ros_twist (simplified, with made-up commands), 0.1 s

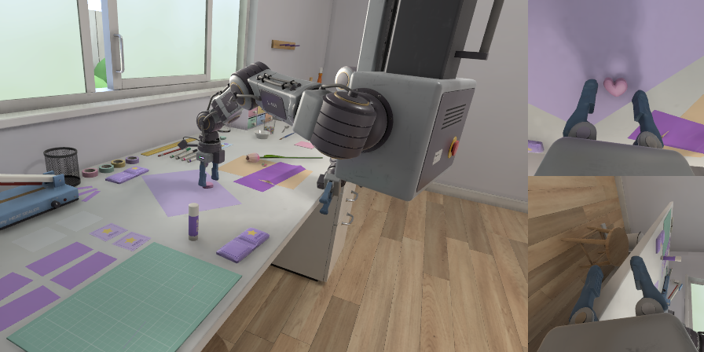R 204 -82 4, -22 82 -52, -14 50 85, 40. L 512 94 29, 0 0 -100, 23 -97 0, 50. Base. Camera -219 739 421, 58 -73 -36, -76 -65 9

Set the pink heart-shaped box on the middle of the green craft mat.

right_twist: {linear: {x: 0.000, y: 0.000, z: 0.000}, angular: {x: 0.00, y: 0.00, z: 0.00}}
right_gripper: {position: 0.040}
left_twist: {linear: {x: -0.002, y: 0.004, z: -0.008}, angular: {x: 0.00, y: 0.00, z: 0.06}}
left_gripper: {position: 0.050}
cmd_vel: {linear: {x: 0.000, y: 0.000}, angular: {z: 0.00}}
